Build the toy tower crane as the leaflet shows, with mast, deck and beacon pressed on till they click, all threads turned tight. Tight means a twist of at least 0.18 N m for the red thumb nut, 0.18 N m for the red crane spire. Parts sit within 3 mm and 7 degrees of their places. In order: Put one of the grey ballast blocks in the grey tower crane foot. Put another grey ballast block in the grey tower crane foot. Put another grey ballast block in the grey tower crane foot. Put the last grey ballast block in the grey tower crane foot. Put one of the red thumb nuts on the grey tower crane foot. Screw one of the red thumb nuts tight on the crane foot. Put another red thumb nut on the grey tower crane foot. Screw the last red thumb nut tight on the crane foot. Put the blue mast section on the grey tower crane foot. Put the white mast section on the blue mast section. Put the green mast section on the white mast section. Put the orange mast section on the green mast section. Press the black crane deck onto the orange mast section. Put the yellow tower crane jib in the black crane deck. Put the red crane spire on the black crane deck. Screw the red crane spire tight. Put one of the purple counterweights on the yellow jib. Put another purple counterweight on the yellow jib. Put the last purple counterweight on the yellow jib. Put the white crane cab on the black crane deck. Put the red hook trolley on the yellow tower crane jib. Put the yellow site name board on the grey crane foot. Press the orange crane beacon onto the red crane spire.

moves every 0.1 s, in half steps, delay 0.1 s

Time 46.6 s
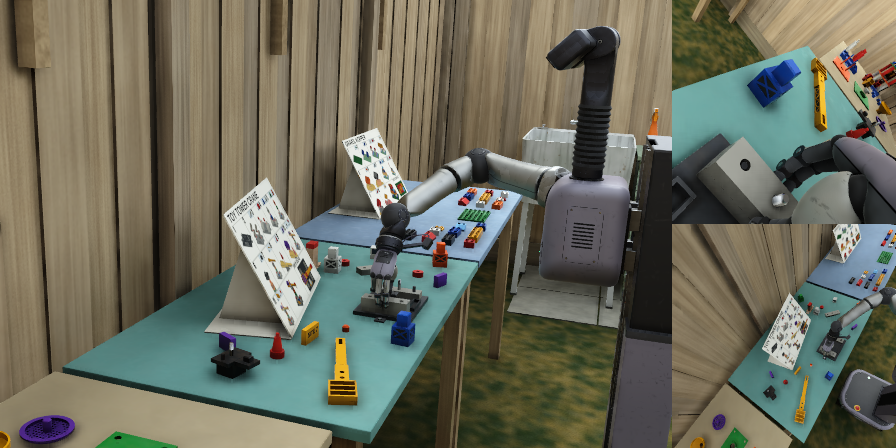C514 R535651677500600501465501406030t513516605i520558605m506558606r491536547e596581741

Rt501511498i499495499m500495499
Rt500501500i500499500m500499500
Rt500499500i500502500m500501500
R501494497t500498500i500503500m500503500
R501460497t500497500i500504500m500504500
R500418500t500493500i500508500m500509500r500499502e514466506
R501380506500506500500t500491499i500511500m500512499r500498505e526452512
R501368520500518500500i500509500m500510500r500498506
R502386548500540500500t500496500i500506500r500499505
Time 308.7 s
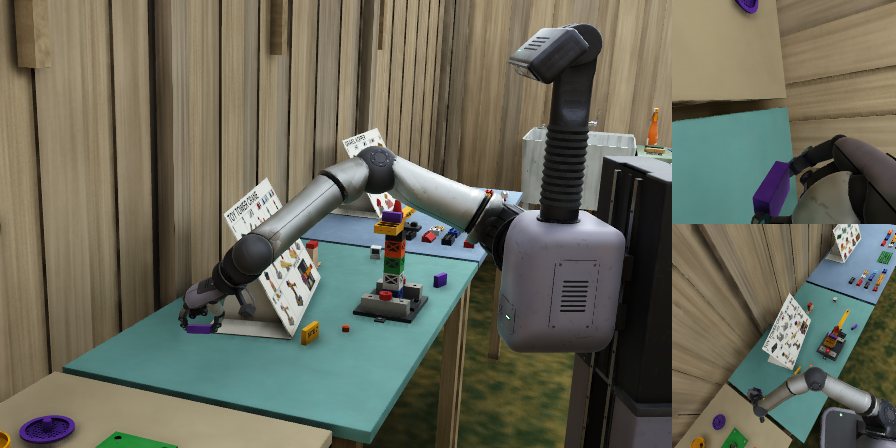C514 R451635587501589545400500502021t513521604i512572605m505538553r492536547e531562607

B455520501
B464516501
B478510501
hold
hold
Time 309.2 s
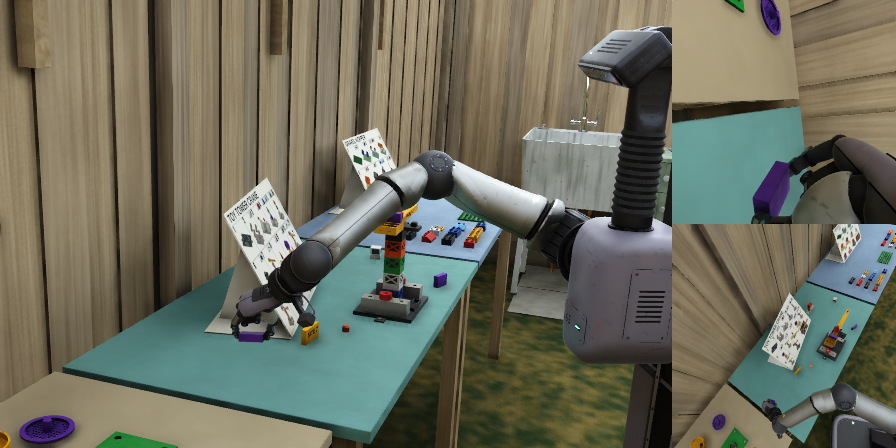C514 R470634579500589545400499502021t513521604i512572605m505538553r492536547e547562601

R503504520476496500500 B500500500
R520498535450492499500
R533492548430490501500
R536494554422488499500
R530504554420488497500e567548644
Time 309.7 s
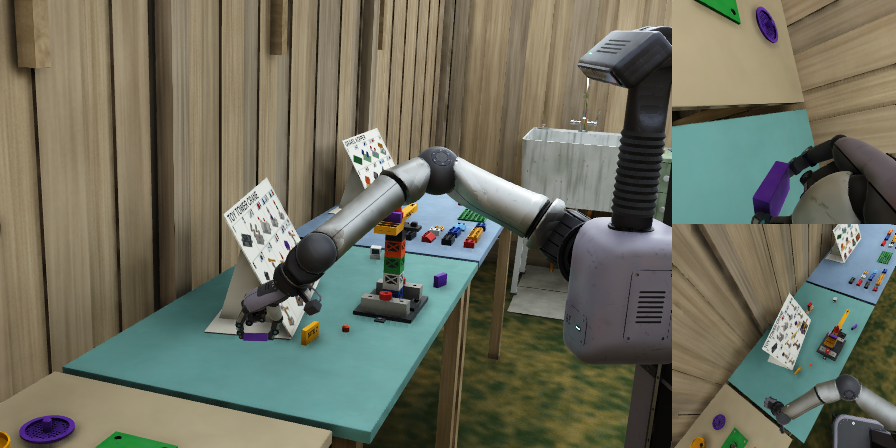C514 R472635583500596526400500498021t513521604i512572605m505538553r492536547e552561613

R530504554418488495500e571568634
R532506554418488495500e570586618
R532508556420490495500e571596600
R530514558419490493500
R528524558421490493500
